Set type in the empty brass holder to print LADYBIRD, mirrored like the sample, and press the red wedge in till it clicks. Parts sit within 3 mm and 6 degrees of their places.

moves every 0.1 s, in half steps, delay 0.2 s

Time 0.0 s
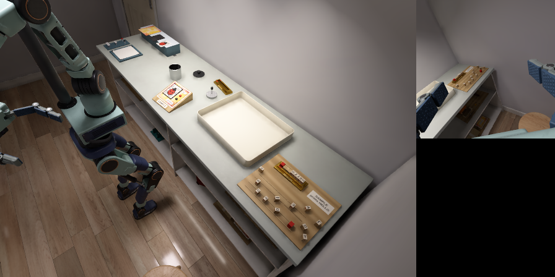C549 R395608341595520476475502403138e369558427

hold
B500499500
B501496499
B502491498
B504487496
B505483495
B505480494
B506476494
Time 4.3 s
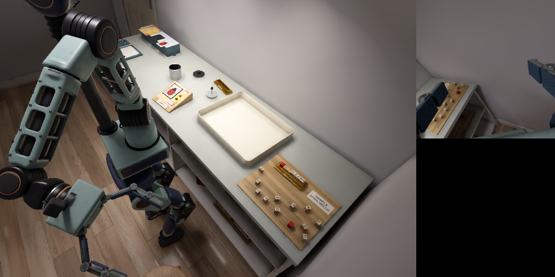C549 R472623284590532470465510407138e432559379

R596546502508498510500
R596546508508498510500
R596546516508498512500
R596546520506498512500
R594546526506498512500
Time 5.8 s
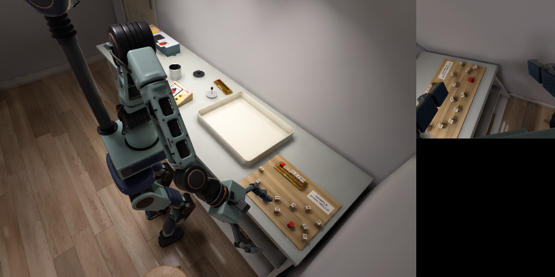C549 R547660308576563483468514406138e455562377

R562538576498496514500
R556540580498496514500
R554538586496498512500
R548538588496498512500
R544538590496496514500
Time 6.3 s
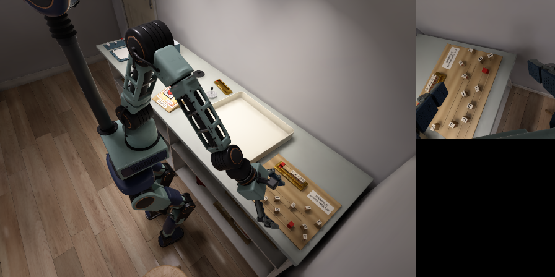C549 R564672329567572484469509405138e465564382

R542536586496496512500
R540532580496496510500
R528524562496498510500
R520516542
R510508522500500502500
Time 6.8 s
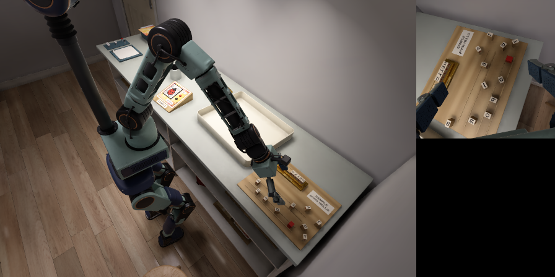C549 R576681352559579483471501404138e476567392

hold
hold
R496500524500494500460
R490500552500488500460
R486498580500480500460
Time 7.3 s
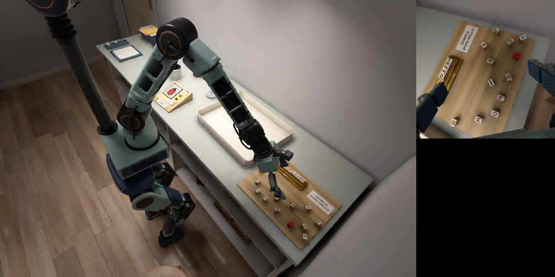C549 R578683356558580483471500404138e480568398

R482500600500470500460
R480500608500464498460e460486454
R478500608502460498460e464490446
R478500610502458498462e472496456
R480500614502458498500e482500468
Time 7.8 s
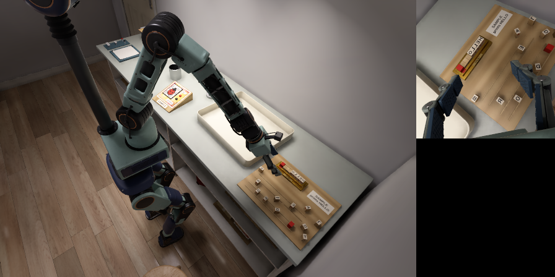C549 R573683381561579497496500400085e472564394

R480500614502460500500e492502480
R478500612502460500500e500502490
R478502612502458498500e506502500
R480500610502458498500e510502506
R480500610502460500500
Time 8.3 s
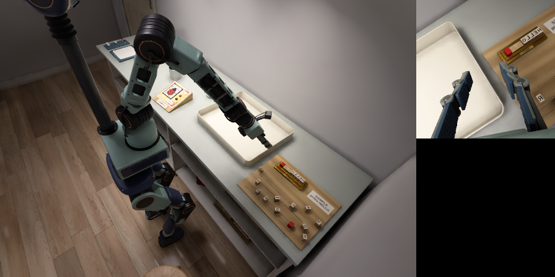C549 R567683412558579521534499406054e467564386

R478500610502460500500
R478500610502460498500
R478500610502460498500
R478500610502460500500
R478500612502460500500
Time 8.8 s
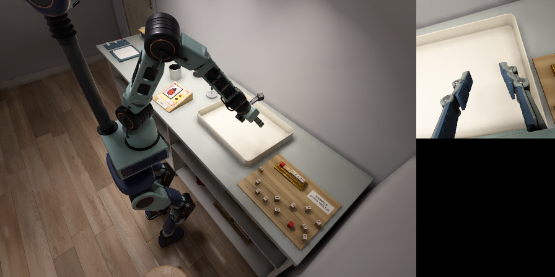C549 R561683442547578542567499425054e471564391

R480500610502460500500
R480498608502460500500
R478498608502460500500
R478500608504462498500
R478500608504460498500e542530530
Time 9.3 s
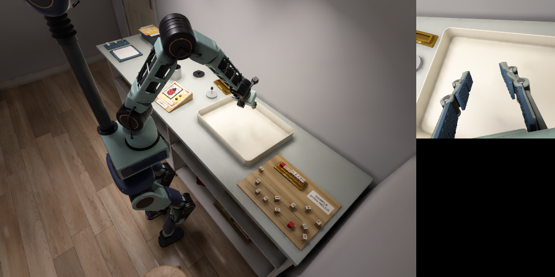C549 R555683473528577557590500456054e480568400

R478500608502460500500e542532538
R478500608502462500500
R478500610502462500500
R478500610502460500500
R478500610504460500500
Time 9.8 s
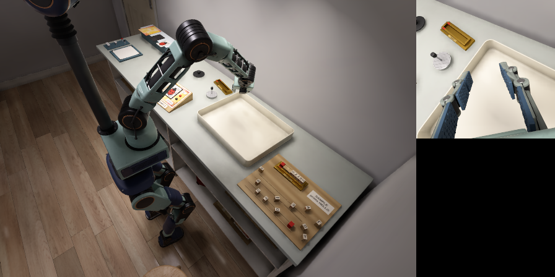C549 R549683503505576565600500492054e491576411

R478500606504462500500
R478502606502462500500
R480516604502464500500
R482534598504466500500
R486558578504474498500
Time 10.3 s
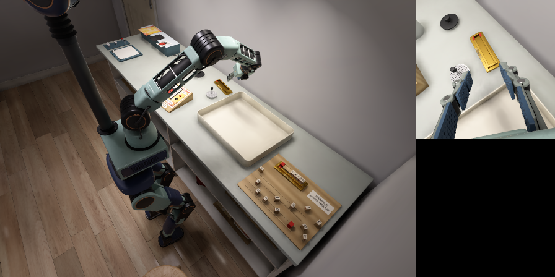C549 R543683533479575562595501530054e501590430

R490574558502482498500
R494566538502490500500
R498546524502496500500
R500522510
R500506502502500498500
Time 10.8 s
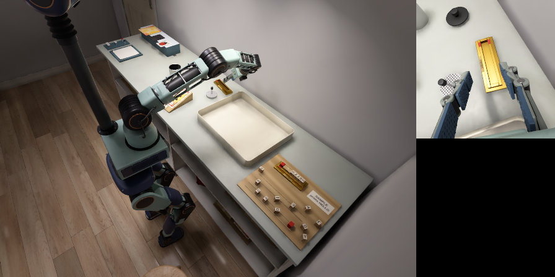C549 R539700550467575558588501548054e507614448

hold
hold
hold
hold
R494516516
R488534534
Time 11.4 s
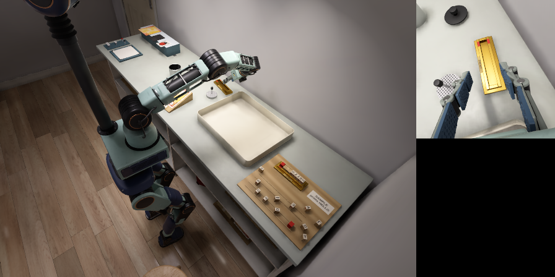C549 R539701550467574558587500549054e507616449

R480550546
R480552546
R482544538
R486534530
R490526522
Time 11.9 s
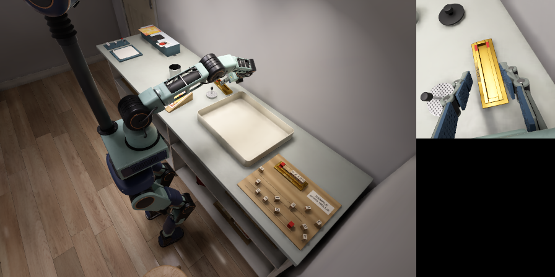C549 R535711559467574558587500549054e506626456

R490522518
R494514510
R498504504
hold
R500498500500500500460
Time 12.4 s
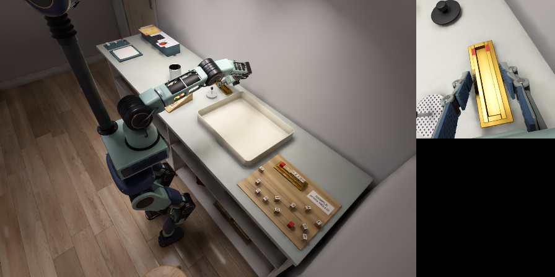C549 R532718565467574558587500549054e504633461

R500500500500500500460
R500500500500500500460
R500500500500500500460
R502500502500500500490
R502500502500500500490
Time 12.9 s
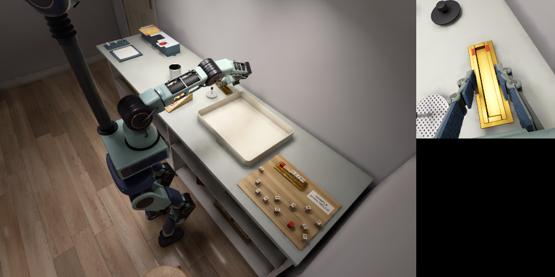C549 R532718565467574558587500549037e504633461

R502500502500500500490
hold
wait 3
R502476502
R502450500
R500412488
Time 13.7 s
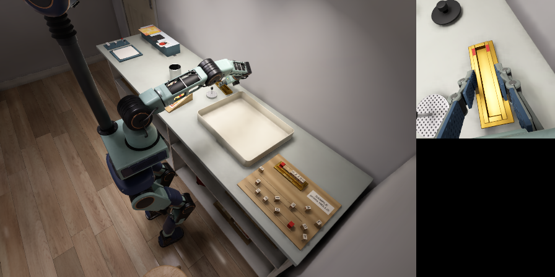C549 R532718565467575558587500549036e504633461

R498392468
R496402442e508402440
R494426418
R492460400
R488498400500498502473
